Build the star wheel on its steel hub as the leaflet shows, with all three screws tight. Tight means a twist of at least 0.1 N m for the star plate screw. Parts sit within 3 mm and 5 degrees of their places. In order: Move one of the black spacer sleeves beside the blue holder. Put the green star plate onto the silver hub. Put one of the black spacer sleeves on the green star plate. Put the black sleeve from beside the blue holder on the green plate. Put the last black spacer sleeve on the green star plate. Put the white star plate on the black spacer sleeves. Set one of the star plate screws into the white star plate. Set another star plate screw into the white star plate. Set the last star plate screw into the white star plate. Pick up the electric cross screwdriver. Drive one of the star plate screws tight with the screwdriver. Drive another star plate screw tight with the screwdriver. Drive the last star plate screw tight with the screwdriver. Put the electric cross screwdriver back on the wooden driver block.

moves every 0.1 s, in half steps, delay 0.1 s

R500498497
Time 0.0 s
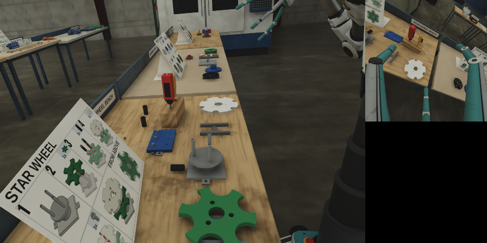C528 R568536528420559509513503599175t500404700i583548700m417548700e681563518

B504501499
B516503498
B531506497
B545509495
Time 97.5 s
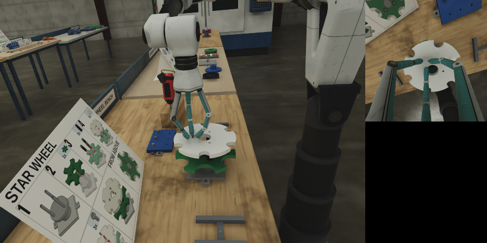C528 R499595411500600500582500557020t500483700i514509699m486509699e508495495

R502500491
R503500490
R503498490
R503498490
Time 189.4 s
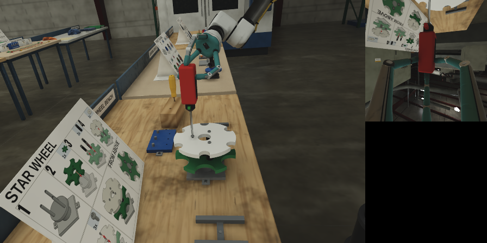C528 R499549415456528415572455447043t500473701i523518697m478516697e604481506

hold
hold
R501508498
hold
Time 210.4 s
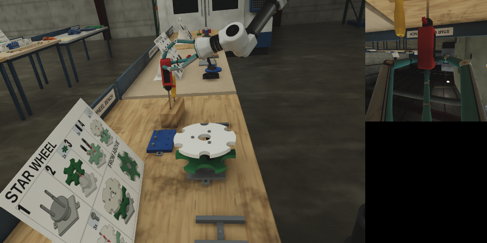C528 R478561500410530531458454422037t500472702i526517698m488510695e611488509

hold
R502496497
hold
hold
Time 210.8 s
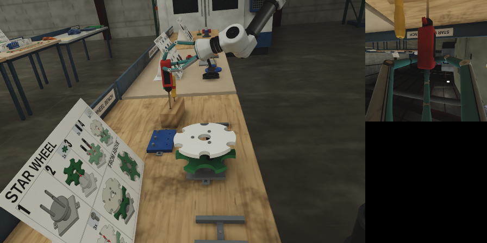C528 R478562500410530531458454422037t500472702i526517698m488510695e609487509

R502512497
R502530497e475504493
R502544497e463498489
R501546496e455492486
R501540496e452492484
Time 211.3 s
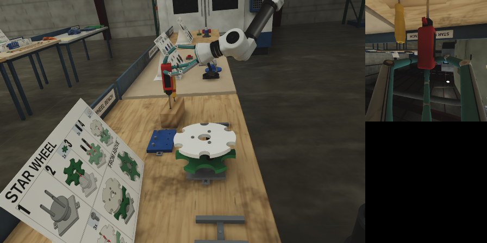C528 R478567500410530531458454422037t500472702i526517698m488510695e606487508

R502536497e460500487
R502528497
R504520498
R502508497
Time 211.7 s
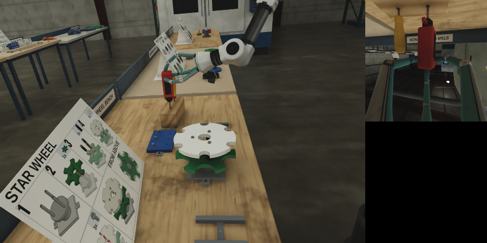C528 R477574500410530531458454422037t500472702i526517698m488510695e598486505

hold
R502496497
hold
hold
hold
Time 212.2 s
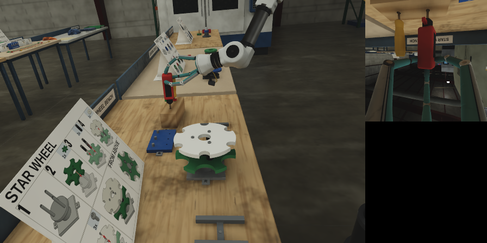C528 R478576500410530531458454422037t500472702i526517698m488510695e597487505

Rt500488500i512507500m491505500
Rt500484501i515509501m489507501
Rt500482502i516510502m488507502
Rt500487499i515508500m484508503
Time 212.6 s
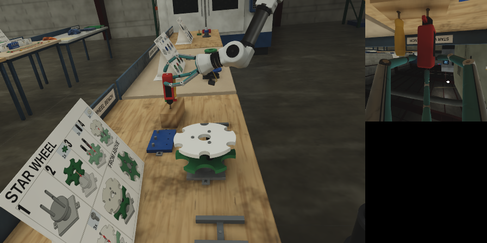C528 R478575500409529531458454422061t500458702i538523699m480515696e597487505

Ri506502500m483508503
Rt500495497i501500500m483508502
Rt500499498i498498500m488505501
hold
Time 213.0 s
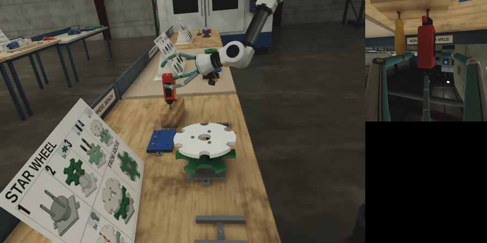C528 R478576500410530531458454422089t500448700i546527699m460524699e597487505

Ri499499500
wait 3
R528490486
R557478478498500499500
R578452474498502493500
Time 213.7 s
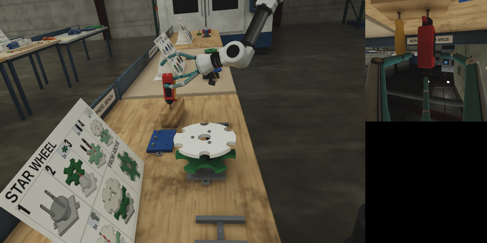C528 R478576499410530531458454422090t500448699i544526699m455526699e598487506

R581430473495502486500e631498529
R564422476495500484500e642514528
R547428478493500482500e631538522
R536432482493498482500e607544511
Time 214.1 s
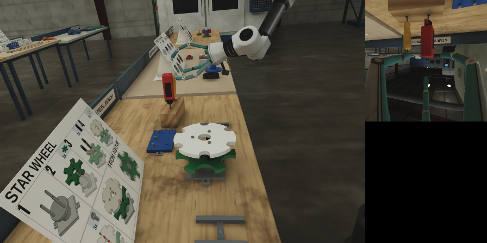C528 R492566496412536531454455423090t500448699i544526699m455526699e618486510

R529438482495498484500e584532506
R526442479494498485500e554496498
R519458485496500489500e532478497
R510474493
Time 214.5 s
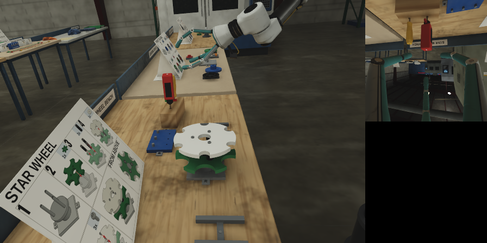C528 R498556493416547528451457424090t500448699i544526699m455526699e633490512

hold
hold
hold
hold
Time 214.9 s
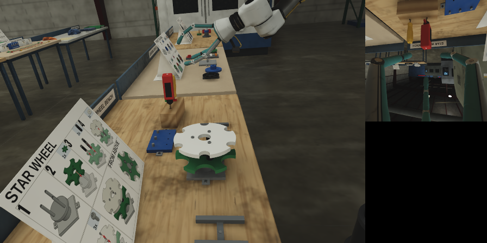C528 R499553493417549528449457425090t500448699i544526699m455526699e635487511

hold
hold
R498500496
hold
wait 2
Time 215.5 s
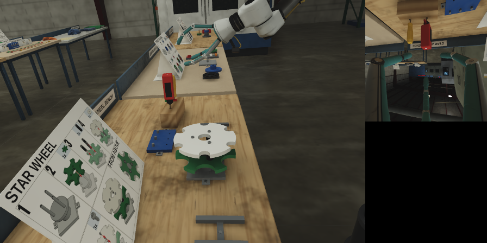C528 R499554493417549528449457425090t500448699i544526699m455526699e635488511

hold
hold
hold
hold
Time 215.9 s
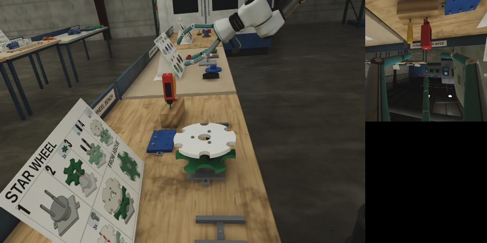C528 R499554493417549528449457425090t500448699i544526699m455526699e635488511

hold
hold
hold
hold
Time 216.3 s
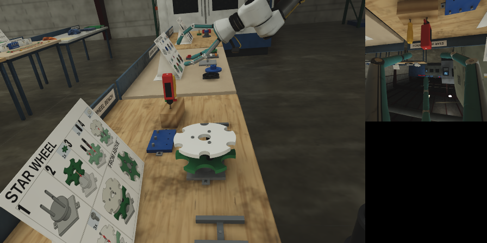C528 R499554493417549528449457425090t500448699i544526699m455526699e635488511

done
